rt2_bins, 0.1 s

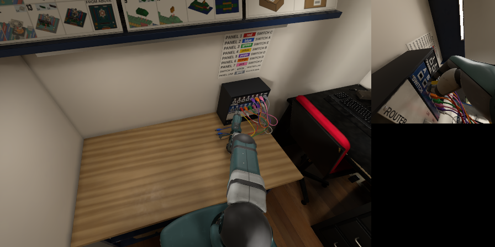R 695 -367 953, 84 -53 -9, 9 -2 100, 0, tips 11 37 124, 16 53 124, 7 45 63. Base. Head -15 49. Camera 16 153 1737, 64 -17 -75, -26 -97 0

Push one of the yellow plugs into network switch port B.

0 130 127 127 129 130 128 255 128 128 128 128 128 128 128 128 128 128 128 128 128 128
